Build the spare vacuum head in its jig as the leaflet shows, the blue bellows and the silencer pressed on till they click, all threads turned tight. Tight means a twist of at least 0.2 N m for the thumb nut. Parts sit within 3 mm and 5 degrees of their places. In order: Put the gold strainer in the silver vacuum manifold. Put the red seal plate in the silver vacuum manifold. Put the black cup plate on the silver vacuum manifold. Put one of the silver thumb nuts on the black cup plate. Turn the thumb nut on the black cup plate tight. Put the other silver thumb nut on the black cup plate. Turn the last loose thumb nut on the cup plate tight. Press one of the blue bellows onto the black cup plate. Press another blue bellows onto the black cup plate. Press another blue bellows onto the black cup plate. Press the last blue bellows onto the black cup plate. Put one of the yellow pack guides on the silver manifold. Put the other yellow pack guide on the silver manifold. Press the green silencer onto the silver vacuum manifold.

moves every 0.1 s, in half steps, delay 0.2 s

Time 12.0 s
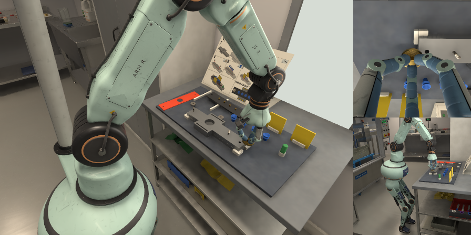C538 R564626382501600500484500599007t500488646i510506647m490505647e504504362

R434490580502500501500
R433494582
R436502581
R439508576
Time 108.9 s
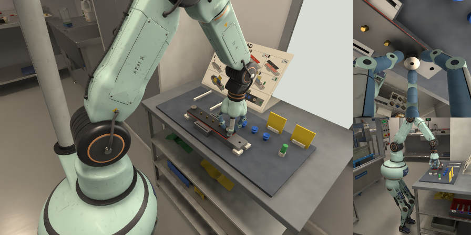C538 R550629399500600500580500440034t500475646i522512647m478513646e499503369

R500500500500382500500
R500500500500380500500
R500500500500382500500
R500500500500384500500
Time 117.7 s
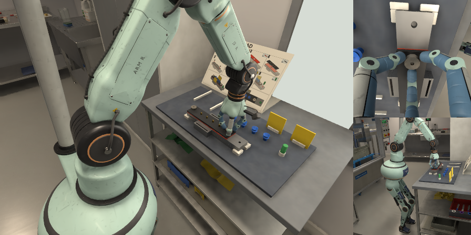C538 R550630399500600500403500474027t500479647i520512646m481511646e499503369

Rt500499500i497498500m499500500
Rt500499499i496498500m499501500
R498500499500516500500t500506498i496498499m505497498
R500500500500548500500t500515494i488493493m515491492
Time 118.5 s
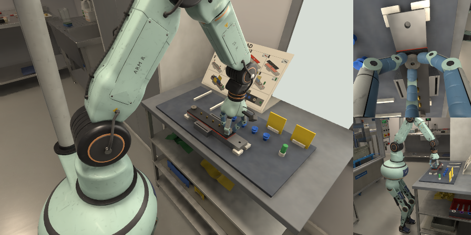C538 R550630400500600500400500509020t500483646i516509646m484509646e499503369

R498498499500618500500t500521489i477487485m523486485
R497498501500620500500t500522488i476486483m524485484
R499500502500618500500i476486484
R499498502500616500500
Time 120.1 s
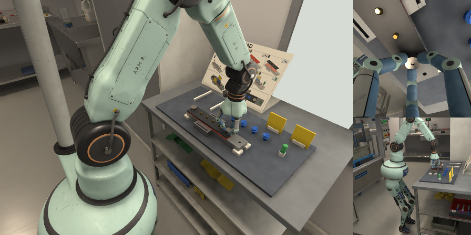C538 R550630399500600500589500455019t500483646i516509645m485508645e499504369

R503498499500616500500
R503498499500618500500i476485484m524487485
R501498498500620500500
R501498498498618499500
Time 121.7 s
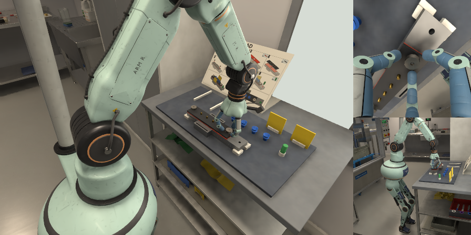C538 R550630399500600501427500432040t500471646i525514646m476514646e499503369

R500500500500422500500
R500500500500400500500
R500500500500388500500
R501500498500384500500
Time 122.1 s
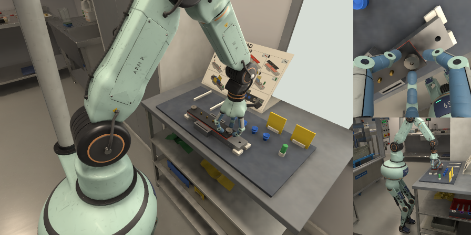C538 R550630399500600500462500408041t500471647i525514647m475514647e499503369

R503500499500384500500
R502500501500382500500
R500500500500382500500
R500500500500386500500
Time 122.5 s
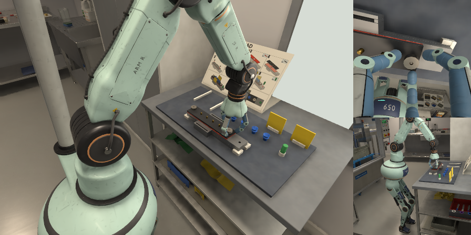C538 R550630399500600500546500411041t500471647i525514647m475514647e499503369

R502500501500384500500
R502500501500384500500
R502500501499382502500
R501500503499382502500
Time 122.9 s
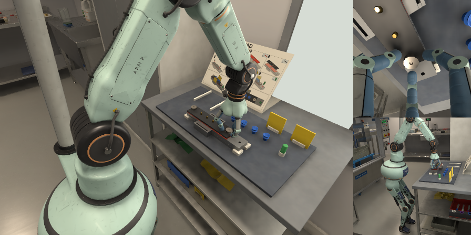C538 R551630399501600500597499478041t500471647i525514647m475514647e499503369

R499502502500384500500
R499502502500384500500
R499500502500384500500
R499500502500384500500
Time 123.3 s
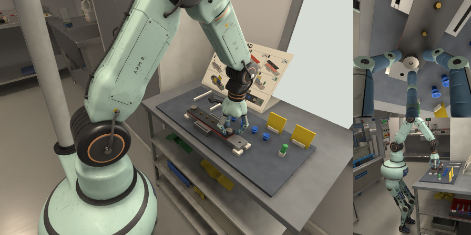C538 R551630400501600500580500561041t500471647i525514647m475514647e499504370

R497500501500382500500
R497500501500382500500
R497500501500382500500
R497500501500384500500
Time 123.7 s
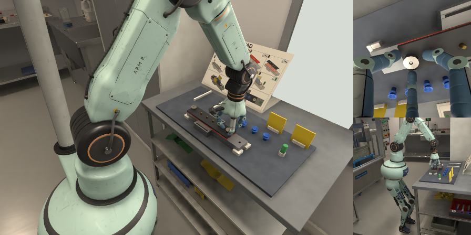C538 R550630400501600500504500600041t500471647i525514647m475514647e499504370

R496498500500384500500
R497498498500384500500
R498500496500382500500
R499500497500384500500
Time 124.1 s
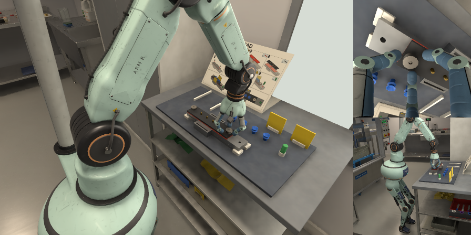C538 R549630400500600501426500568041t500471647i525514647m475514647e499503369

R499500497500394500500
R499500497500412500500
R499500497500438500500t500506500i495498500m504497500
R501500498500470500500
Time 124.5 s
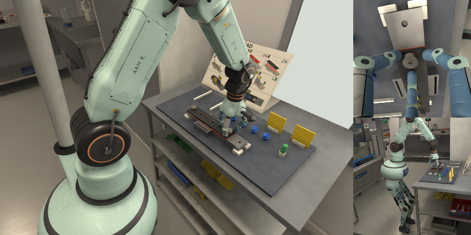C538 R549630399500600500400500492041t500471647i525514647m475514647e499503369

R500500500t500506500i495498500m505497500
Rt500506500i495497500m505498500
Rt500501500i495497500m505498500
Ri495497500m505497500
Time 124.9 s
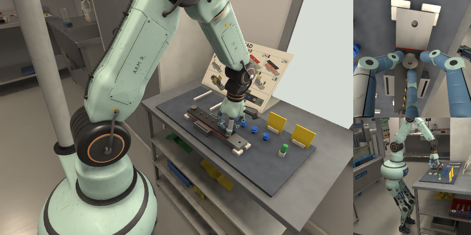C538 R549630399500600500404500472032t500477647i520512647m479512647e499503369

Rt500500499i495497500m505497500
Ri495497500m505497500
Ri499499500m505497500
Rt500505498i495497497m504497497
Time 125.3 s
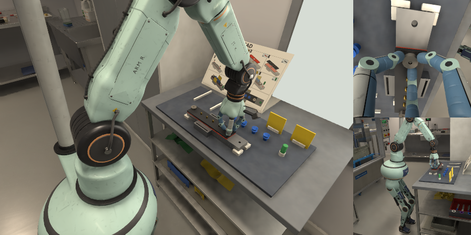C538 R549630399500600500404500473023t500477647i515509647m485509647e499503369

Rt500513495i485491491m514492492
Rt500518492i480488487m519489487
hold
Rt500516493
Rm517489489
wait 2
R500498500500532500500
R499498502500566500500
R501500503500588500500
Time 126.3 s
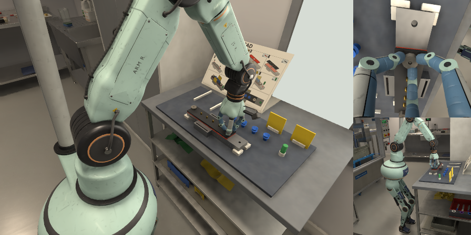C538 R549630399500600500404500473018t500479646i513508646m487508646e499503369

R501500503500600500500t500517492i481487487m518488488
R501498503500604500500t500519491i478486485m520486486
R502498504500608500500t500521490i476485483m522484484
R503500502500606500500t500522489i475484482m523484483
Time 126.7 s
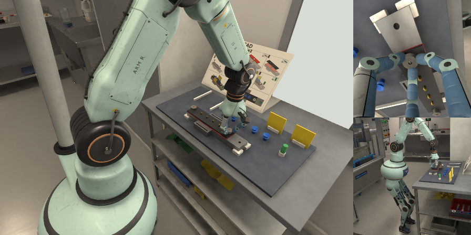C538 R549630400500600501405500533018t500479646i513508646m487508646e499503369

R503498502500606500500
R503498502500606500500
R504500500500608500500
R504498500500610500500
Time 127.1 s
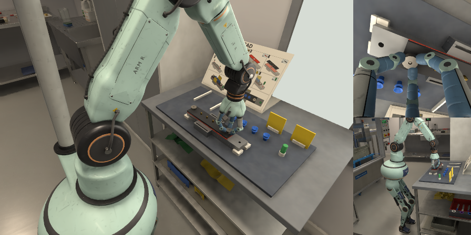C538 R550630400501600500458500591018t500479646i513508646m488508646e499503370

R503498499500608500500
R504500498500606500500
R504498498500606500500
R502498497500608500500
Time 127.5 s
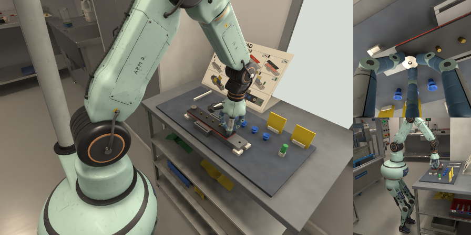C538 R550630400501600500537500593018t500479646i513508646m488508646e499504370

R502500497500608500500
R502498497500608500500
R500498496500608500500
R500500496501606498500m522483483
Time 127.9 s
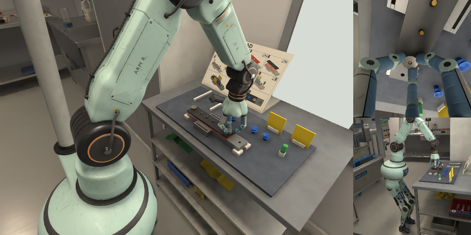C538 R551630400500600500593500538018t500479646i513508646m488508646e500504370

R499498497501606498500
R498498496500606500500
R498498496500606500500
R498498499500590500500
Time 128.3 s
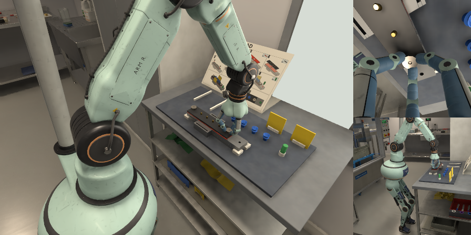C538 R551630399500600500592500460018t500479646i513507646m488508646e500504369

R498498499500568500500i474486482m519481484
R500498500500538500500
Ri472488482m517479484
hold
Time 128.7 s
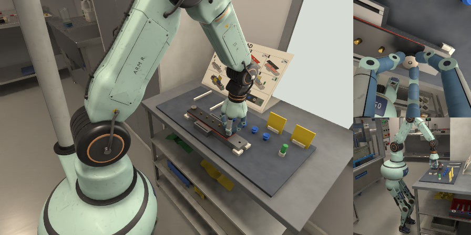C538 R551630399500600500552500415018t500479646i515505646m490510646e500504369

hold
R500500500500522500500i472489482m517478484
R500500500500542500500
R500498500500548500500i471490482m516477484
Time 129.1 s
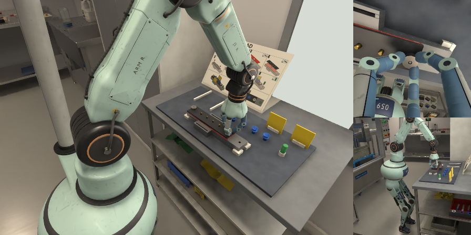C538 R550630398500600500543500410018t500478647i515505646m490510646e500503369

R500498500498544499500
R500498500498530499500
Rt501523488i471491481m515476483
hold
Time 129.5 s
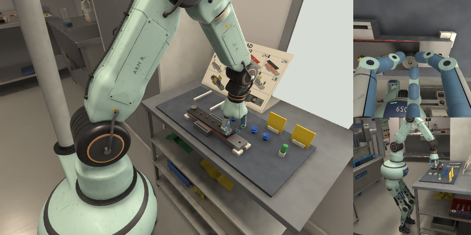C538 R550630398500600500518500402018t500478647i515505646m490510646e499503369

Rt501523488i470491481m515475483
R500498500500504500500t501523488i470492481
R500498500500516500500t501523488m514474483
R500498500500528500500
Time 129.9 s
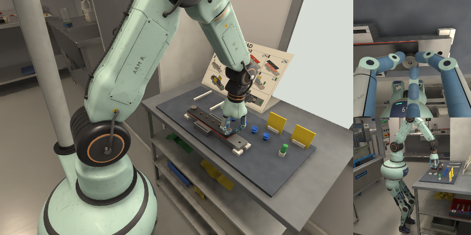C538 R550630398501600500510500400018t500478647i515505646m490510646e499503369

R500498500500534500500t501523488i470493481m514473483
R500498500500532500500
R500498500500522500500t501523488i469493481m513472483
Rt501523488i469494481
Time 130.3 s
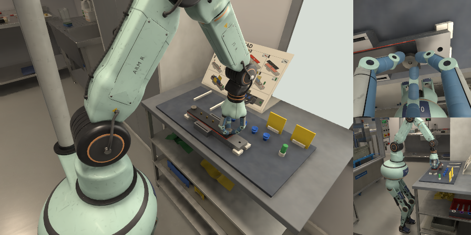C538 R550630398501600500491500400018t500478647i515505646m490510646e499503369

Rt501523488
Rt501523488i470495482
R495500502499504502500t501524488i473495484m515471482
R495500502499512502500t501523488i475495485
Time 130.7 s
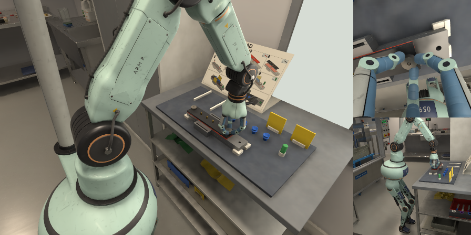C538 R551630398501600500485501401017t500478646i511505645m488510646e499503369

R494498503500522500500t501523488
R492498502500528500500t501523488
R492500502500528500500t501523488m516470481
R494500503500518500500t501523488i474496485
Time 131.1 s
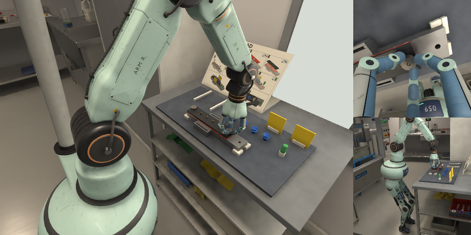C538 R551630398501600500475500403017t500479646i511505645m488511646e499503369

Rt501523488
Rt501523488i474497484
Rt501523488
Rt501517492i480494489m514477486
Rt500506498i493499497m505493497
Rt500499500i501501500m499500500
Rt500497500i502503500m496501500
